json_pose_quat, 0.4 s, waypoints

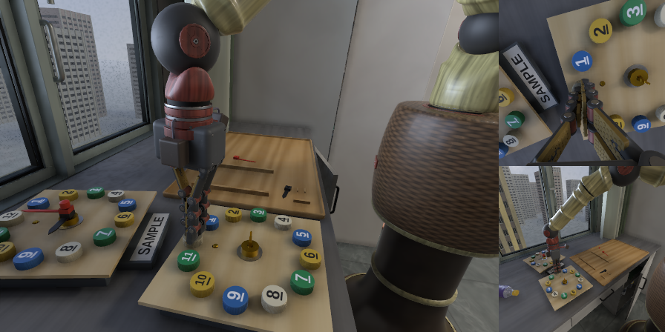R 505 550 73, 0 1 -100, -100 -1 0, 0. Base. Camera 300 835 334, 34 -86 -39, -92 -38 5
{"arm": {"position": [0.505, 0.550, 0.073], "rotation": [0.003, -0.712, 0.702, 0.000], "gripper": 0.000}, "base": [0.000, 0.000, 0.000]}

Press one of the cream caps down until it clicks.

{"arm": {"position": [0.505, 0.538, 0.083], "rotation": [-0.003, -0.712, 0.702, 0.001]}}
